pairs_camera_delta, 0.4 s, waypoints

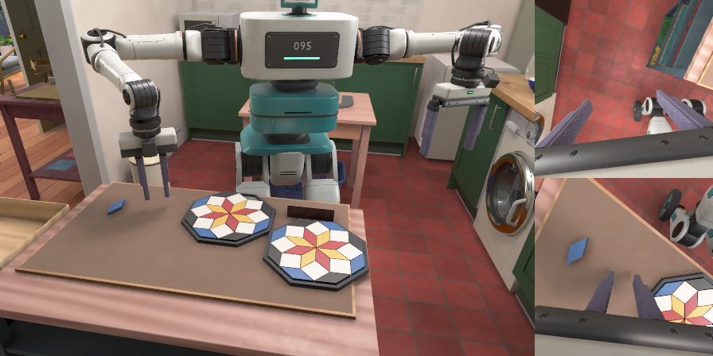R -286 38 945, -1 88 48, 95 -14 27, 38. L 470 -80 958, -2 88 47, -96 12 -27, 128. Base. Camera 545, 1 -88 -48

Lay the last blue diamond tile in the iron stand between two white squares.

R: position x=-113 y=+13 z=+7 rotation rx=-0.1 ry=+9.5 rz=+5.3 | L: position x=+0 y=+0 z=+0 rotation rx=+0.0 ry=+0.0 rz=-0.1 | base forward=+0 left=+0 turn_left=+0.0
